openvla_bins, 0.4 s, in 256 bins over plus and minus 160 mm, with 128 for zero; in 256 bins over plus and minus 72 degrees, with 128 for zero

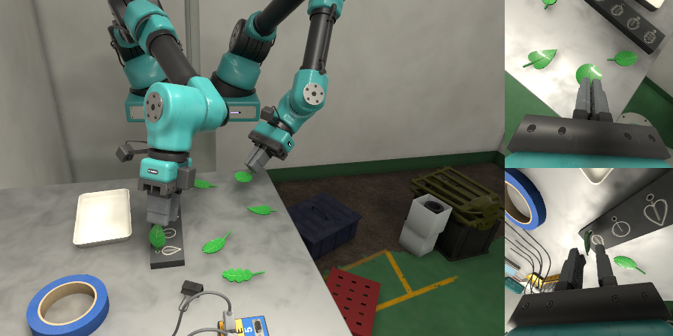R -160 83 666, -14 97 18, 27 -14 95, 22. L 2 -8 897, -59 79 -19, -72 -39 58, 3. Camera 504, 5 -86 -51

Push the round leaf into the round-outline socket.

133 89 147 153 166 114 59 114 105 106 122 139 146 0
